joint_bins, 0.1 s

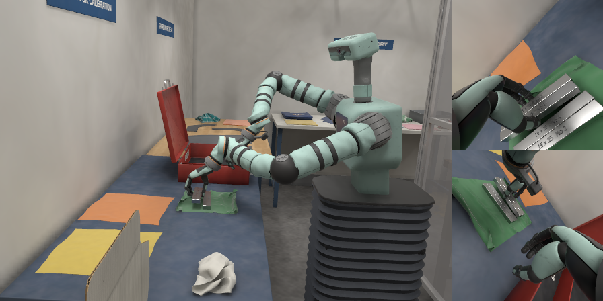R joints 112 49 -107 114 -133 60 -109, 487 -56 99, -8 -2 -100, 96 27 -8, 24, tips 13 21 104, 18 58 105, 3 58 105. L joints 67 33 -54 80 60 -93 93, 626 113 34, 0 0 -100, -99 -17 0, 23, tips 8 -20 105, 20 -55 106, 2 -57 106. Torso joints 250. Base. Camera 457 1514 528, 5 -97 -23, -100 -6 4

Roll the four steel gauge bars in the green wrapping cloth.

128 128 128 128 128 128 128 77 128 128 128 128 128 128 128 128 128 126 128 128 133 129 121 136 27 128 128 128 128 128 128 128 128 128 128 128 128 128
